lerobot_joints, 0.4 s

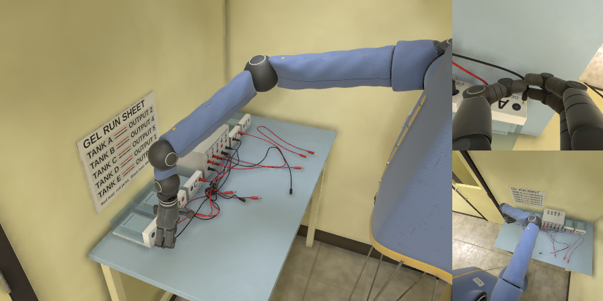R joints 80 1 -107 75 -68 -10 55, 772 184 51, 8 3 -100, -33 94 0, 0, tips 0 -13 159, 15 3 157, -15 10 160. Torso joints 907. Base. Camera 136 843 1016, 43 -71 -55, -86 -51 -2
{"j1.pos": 79.7, "j2.pos": 1.2, "j3.pos": -106.6, "j4.pos": 74.9, "j5.pos": -68.4, "j6.pos": -9.9, "j7.pos": 54.9, "grip.pos": 0, "thumb_x.pos": 0.0, "thumb_y.pos": -12.9, "thumb_z.pos": 159.2, "index_x.pos": 15.2, "index_y.pos": 3.3, "index_z.pos": 156.8, "middle_x.pos": -15.2, "middle_y.pos": 10.4, "middle_z.pos": 160.3, "t1.pos": 907.4, "forward.pos": 0.0, "left.pos": 0.0, "turn_left.pos": 0.0}

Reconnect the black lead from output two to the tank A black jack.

{"j1.pos": 78.3, "j2.pos": 0.6, "j3.pos": -105.7, "j4.pos": 72.6, "j5.pos": -69.0, "j6.pos": -12.1, "j7.pos": 62.0, "grip.pos": 0, "thumb_x.pos": 0.0, "thumb_y.pos": -3.9, "thumb_z.pos": 153.1, "index_x.pos": 15.2, "index_y.pos": 2.0, "index_z.pos": 156.1, "middle_x.pos": -15.2, "middle_y.pos": 1.9, "middle_z.pos": 156.4, "t1.pos": 907.5, "forward.pos": 0.0, "left.pos": 0.0, "turn_left.pos": 0.0}
